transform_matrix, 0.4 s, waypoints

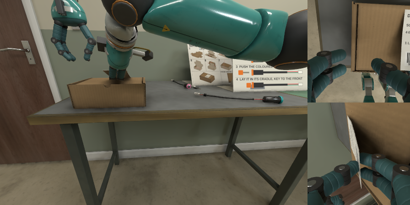R 573 93 918, 82 33 -48, -50 -1 -87, 0, tips 0 -7 144, 12 6 145, -12 8 145. L 598 216 963, -1 0 -100, 1 -100 0, 34, tips 0 26 145, 12 -25 147, -12 -25 146. Base. Head -4 20. Camera 188 -6 943, 94 -6 -34, -7 -100 0
right matrix: 0.288 -0.501 0.816 0.573 -0.945 -0.010 0.327 0.093 -0.155 -0.865 -0.476 0.918; gripper: 0.000; thumb: 0.000 -0.007 0.144; index: 0.012 0.006 0.145; middle: -0.012 0.008 0.145
left matrix: 1.000 0.012 -0.006 0.598 0.012 -1.000 -0.002 0.216 -0.006 0.002 -1.000 0.963; gripper: 0.034; thumb: 0.000 0.026 0.145; index: 0.012 -0.025 0.147; middle: -0.012 -0.025 0.146
base: 0.000 0.000 0.000
head: -0.068 0.350

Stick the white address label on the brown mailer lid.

right matrix: 0.289 -0.501 0.816 0.573 -0.945 -0.011 0.328 0.093 -0.156 -0.865 -0.476 0.918; thumb: 0.000 -0.003 0.141; index: 0.012 0.002 0.144; middle: -0.012 0.004 0.144
left matrix: 1.000 0.013 0.002 0.637 0.013 -1.000 0.007 0.141 0.003 -0.007 -1.000 0.936
